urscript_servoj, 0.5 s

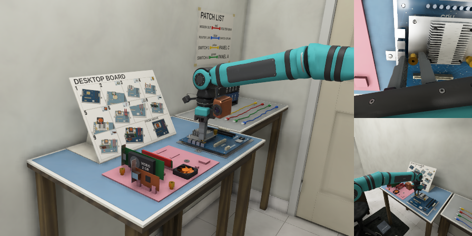R joints 8 21 84 0 75 158, 856 -107 848, 0 0 -100, 25 -97 0, 21. Base. Camera 331 849 1225, 54 -79 -28, -82 -57 6
servoj([0.1324, 0.3720, 1.4653, -0.0037, 1.3034, 2.7535])
rq_move(205)
set_base([0.000, 0.000, 0.0000])

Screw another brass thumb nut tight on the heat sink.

servoj([0.1330, 0.3739, 1.4628, -0.0016, 1.3051, 1.5019])
set_base([0.000, 0.000, -0.0002])
